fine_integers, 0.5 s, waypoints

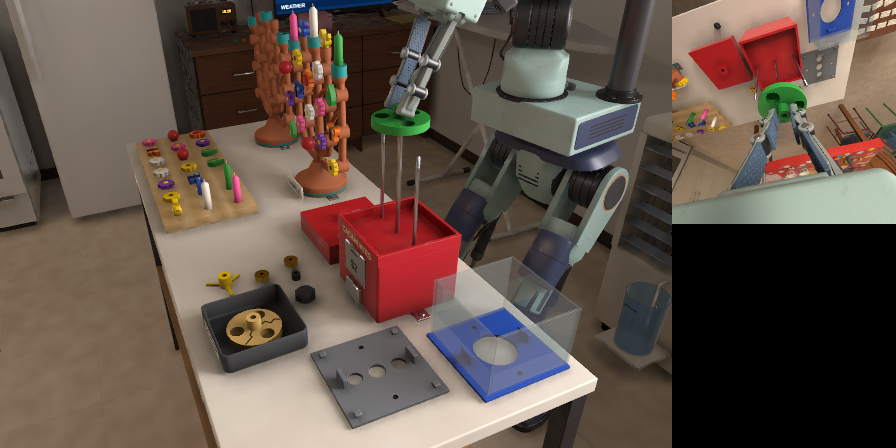R 539 179 329, 42 -6 -91, 16 99 1, 21. Base. Camera 1033 771 578, -46 -73 -51, -84 55 -3
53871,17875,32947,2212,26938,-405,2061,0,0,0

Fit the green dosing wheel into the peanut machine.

53838,17912,31768,2219,26938,-399,990,-22,0,0
